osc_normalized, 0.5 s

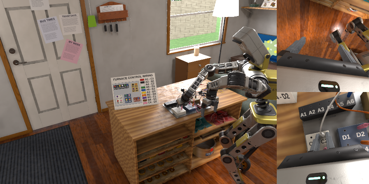R 565 -55 56, 37 -44 -82, -77 -64 0, 20. L 331 190 170, 0 0 -100, -72 -70 0, 110. Base. Camera 426 1515 990, 28 -85 -45, -96 -28 -5

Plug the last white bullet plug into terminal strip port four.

[-0.087, 0.106, 0.452, 0.005, 0.014, 0.000, 0.64, 0.000, 0.000, 0.000, 0.000, 0.000, 0.000, -1.00, 0.000, 0.000, 0.000]
